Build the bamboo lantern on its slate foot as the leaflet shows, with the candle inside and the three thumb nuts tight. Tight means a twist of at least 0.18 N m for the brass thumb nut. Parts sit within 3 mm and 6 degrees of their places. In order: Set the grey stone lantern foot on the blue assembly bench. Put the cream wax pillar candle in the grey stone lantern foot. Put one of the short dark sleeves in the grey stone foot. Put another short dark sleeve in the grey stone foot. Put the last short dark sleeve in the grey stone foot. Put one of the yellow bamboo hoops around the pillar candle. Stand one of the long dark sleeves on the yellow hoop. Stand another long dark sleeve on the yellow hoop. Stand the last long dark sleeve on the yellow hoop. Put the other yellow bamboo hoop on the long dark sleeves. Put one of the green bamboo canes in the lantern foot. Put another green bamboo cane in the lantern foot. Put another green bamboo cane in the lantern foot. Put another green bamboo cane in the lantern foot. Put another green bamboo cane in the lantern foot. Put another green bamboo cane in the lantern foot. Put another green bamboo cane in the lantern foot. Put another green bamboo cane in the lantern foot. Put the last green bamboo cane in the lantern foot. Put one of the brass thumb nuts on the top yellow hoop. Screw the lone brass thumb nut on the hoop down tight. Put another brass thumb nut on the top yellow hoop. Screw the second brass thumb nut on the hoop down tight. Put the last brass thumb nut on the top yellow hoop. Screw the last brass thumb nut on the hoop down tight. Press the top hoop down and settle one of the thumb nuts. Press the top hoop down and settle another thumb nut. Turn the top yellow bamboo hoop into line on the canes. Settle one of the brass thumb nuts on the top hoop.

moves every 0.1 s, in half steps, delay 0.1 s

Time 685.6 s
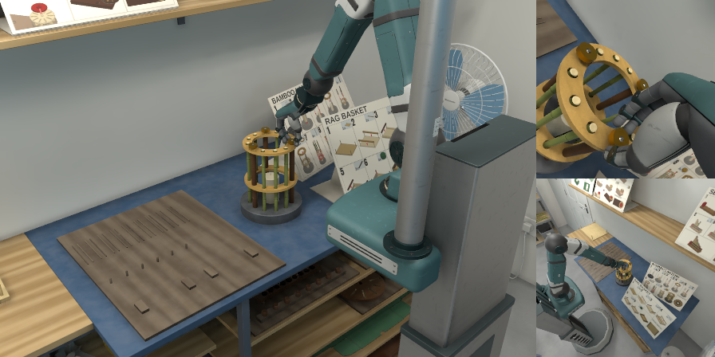C529 R512664612511599510431500573023t515527625i524565626m506567626e558544540

Rt500499500i500493500m500494500
Ri500493499m500499499
Rt501515496i499493497m500494497
Rt503530489i498488494m499488494
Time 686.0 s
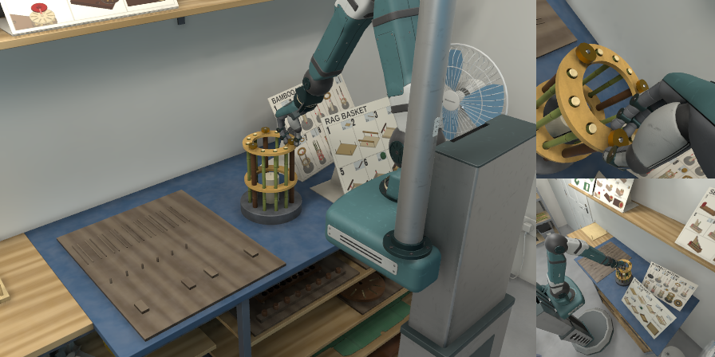C529 R512664612511599511431500573020t515526625i524560626m506563626e558544540

Rt505540482i496482492m499482492
Rt503531487i497485494m499486493
Rt503526490i497487495m500488494
hold
Rt503528489i497486494m500487494
hold
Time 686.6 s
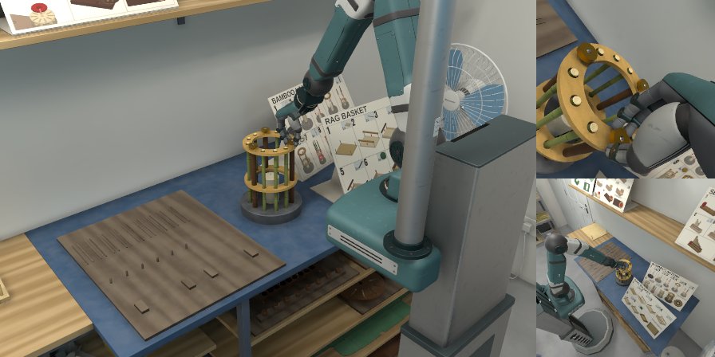C529 R512665612511599510431500573017t515530624i523560625m506563625e558544540

hold
R500498500498506502500
R502498500494512506500
R502498502492516508500t504530488i498485494m499486493
R502498502492520510500t505533486i497483493m499484492
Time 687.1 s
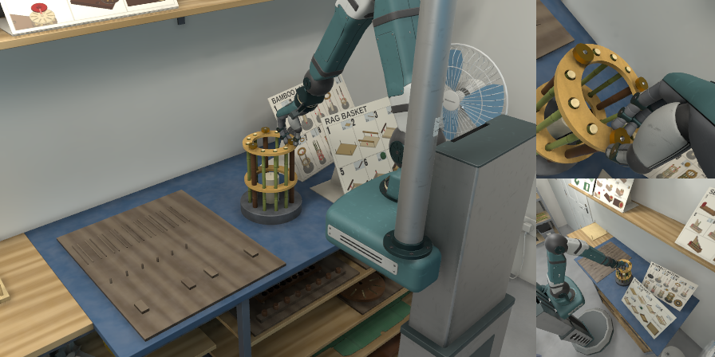C529 R512665612509599507436500576017t514530624i523560625m506563625e558544540

R502498502493522512500t506536483i497481492m499482491
R500498502493522512500
R502500502493522512500t508536484
R502500502493522512500t509536483i496483493
